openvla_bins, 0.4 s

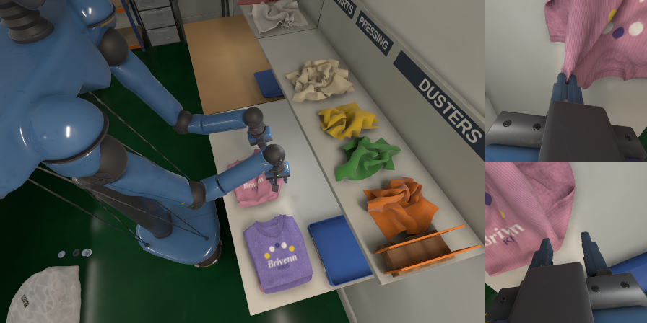R 154 81 998, 20 46 86, 98 -16 -14, 46. L 97 -63 1053, 26 45 86, -96 23 17, 4. Base. Camera 1002, -3 -51 -86

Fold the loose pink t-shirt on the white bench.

128 128 128 128 128 128 125 84 115 94 130 146 105 0 128 128 128
